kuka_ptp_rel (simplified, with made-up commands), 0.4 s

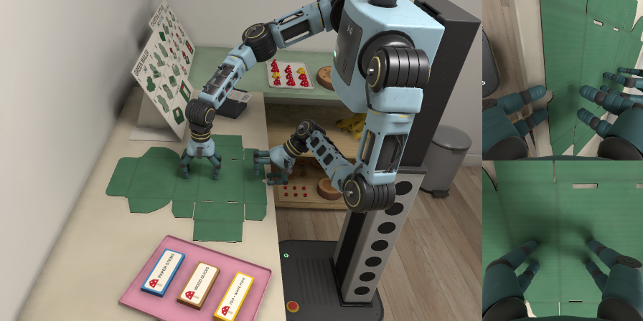R joints 66 4 -103 56 77 -65 -122, 486 -14 776, 0 0 -100, -100 0 0, 73, tips 19 -44 131, 19 45 130, -19 45 131, -19 -45 131. L joints 0 17 -73 106 -32 -80 -103, 296 -1 775, 62 0 -79, 79 0 62, 41, tips 19 29 113, 19 -28 113, -19 -28 113, -19 28 113. Torso joints 761. Base. Camera 402 960 1558, -3 -80 -60, -100 1 5

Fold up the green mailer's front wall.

R: PTP_REL {A1 -0.05, A2 0.11, A3 0.01, A4 0.04, A5 0.00, A6 0.04, A7 -0.06}
R: GRIP(74.7)
R: SET_thumb({thumb_x 0.1, thumb_y -1.4, thumb_z 1.0})
L: PTP_REL {A1 1.14, A2 -0.50, A3 0.91, A4 -0.72, A5 1.38, A6 0.40, A7 -0.90}
L: GRIP(41.2)
